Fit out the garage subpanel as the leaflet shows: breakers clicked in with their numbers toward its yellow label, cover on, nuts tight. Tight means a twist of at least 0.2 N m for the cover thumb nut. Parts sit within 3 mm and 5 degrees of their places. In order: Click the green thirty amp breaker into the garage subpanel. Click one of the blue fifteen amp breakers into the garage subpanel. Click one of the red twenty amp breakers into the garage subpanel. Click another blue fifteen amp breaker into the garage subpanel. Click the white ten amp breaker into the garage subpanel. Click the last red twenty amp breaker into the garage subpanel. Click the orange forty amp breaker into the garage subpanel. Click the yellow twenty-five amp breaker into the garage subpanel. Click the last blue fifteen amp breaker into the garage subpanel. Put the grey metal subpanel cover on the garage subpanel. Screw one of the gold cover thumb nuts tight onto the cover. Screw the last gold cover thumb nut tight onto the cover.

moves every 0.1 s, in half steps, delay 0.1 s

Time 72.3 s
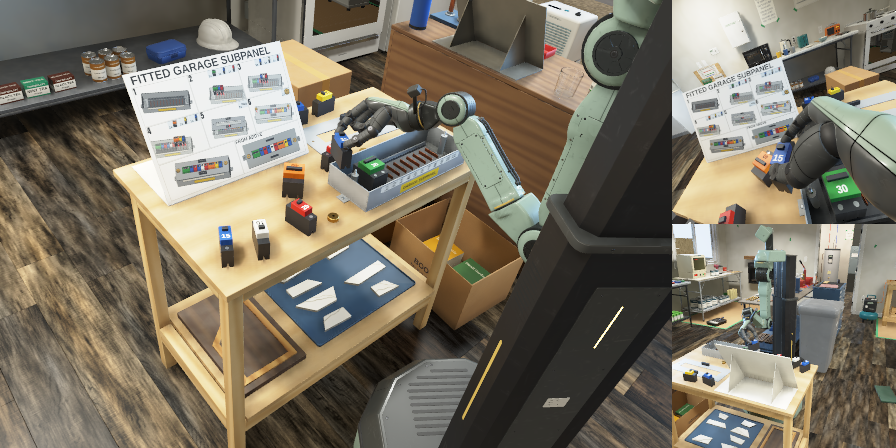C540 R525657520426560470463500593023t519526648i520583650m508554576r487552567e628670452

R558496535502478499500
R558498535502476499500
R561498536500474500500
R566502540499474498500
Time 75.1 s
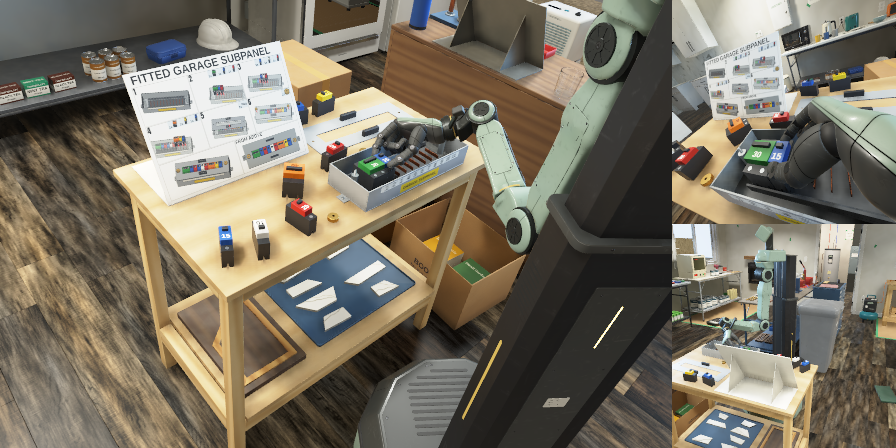C540 R550680534439560448434497575023t524527648i521583650m508554576r487552567e624670461

hold
R499518496t499511498i501488497
R498512497t499500500i500499500
R498508497497500495500t500499500i499500500
R498500497497500495500i499500500
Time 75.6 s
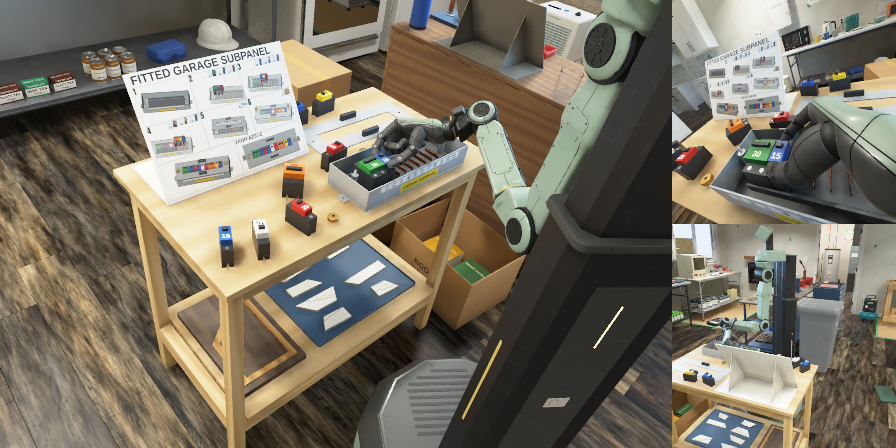C540 R550680534439560448434498575024t524525648i522584650m508554576r487552567e624670461

R497486495t499500500i499501500
R494470495t500499500
R484450484t500495500i500504500m500500501r500500501
R471440469500498500500t498492500i499509500m500499506r500498505
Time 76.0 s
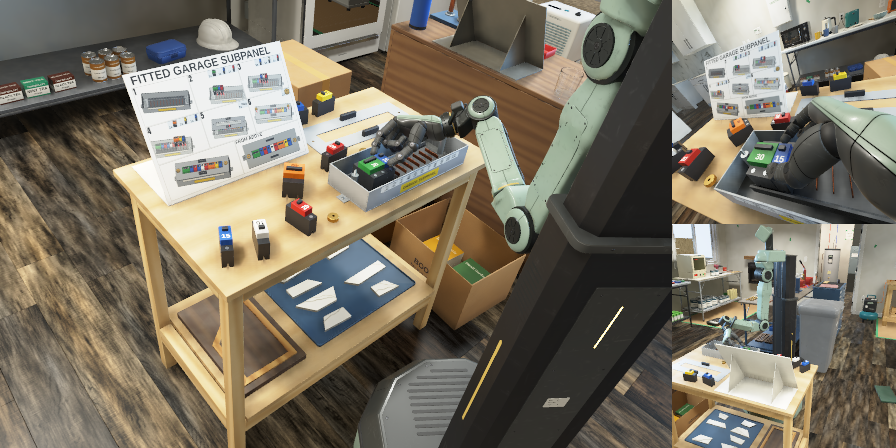C540 R549675533440560447434500575026t524524648i521586650m508554576r487552567e624670462

R447450447500494500500t497489500i499512500m500500507r500498506
R424464428498492501500t497489500i499512500m500500507r500499506
R416480417498492501500t498489500i500511500m500500506r500499506
R415490415500492500500t499489500i500510500m500499505r500499506
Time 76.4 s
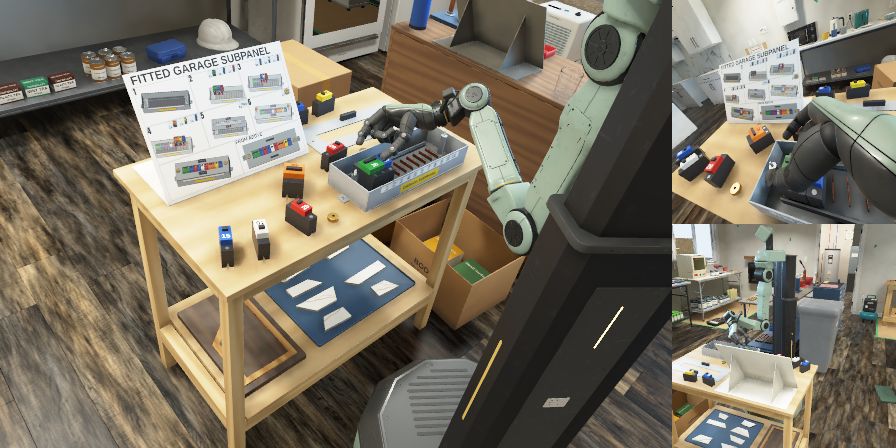C540 R536666519443561444430500572046t521512649i520600650m508554584r487550574e623670459

R415496415498492501500t499494500m500499504r500499504
R418502418499494503500r500499502
R426508427499494503500
R438512438498494501500m500500501r500500501
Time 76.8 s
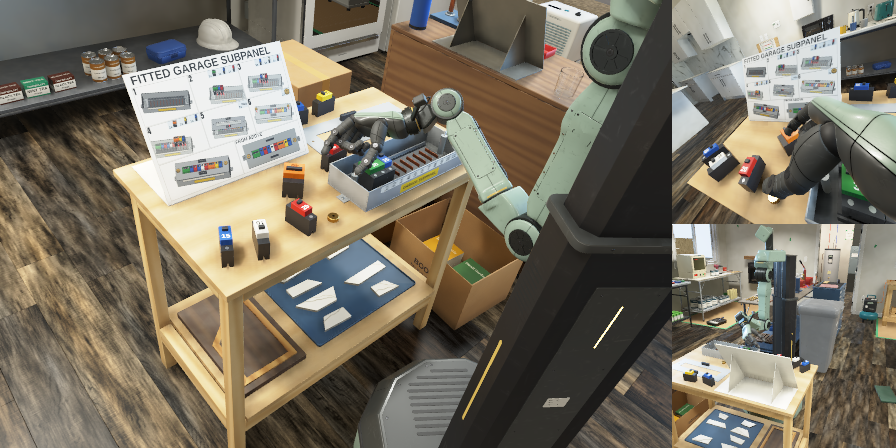C540 R520665503446561442427501568057t520504649i520608650m508553589r487549579e624670457

R456518457
R475522474
R488520486501500502500
R495514496
